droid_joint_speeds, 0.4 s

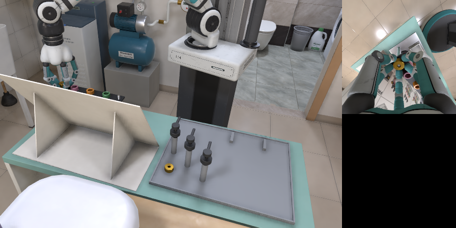R joints 29 34 86 0 59 -134, 586 -290 127, 0 0 -100, -25 97 0, 29, tips 0 -23 146, 22 -7 146, 13 18 147, -13 18 147, -22 -7 147. Torso joints 693. Base. Camera 1134 447 634, -71 -38 -60, -50 86 5

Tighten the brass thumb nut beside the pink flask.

[0.00, 0.01, 0.00, 0.00, -0.01, 0.36, 0.95, 0.000, 0.009, -0.004, -0.014, 0.004, -0.007, -0.010, -0.016, -0.009, 0.011, -0.014, -0.009, 0.014, 0.003, -0.009, 0.000, 0.000, 0.000, 0.000]
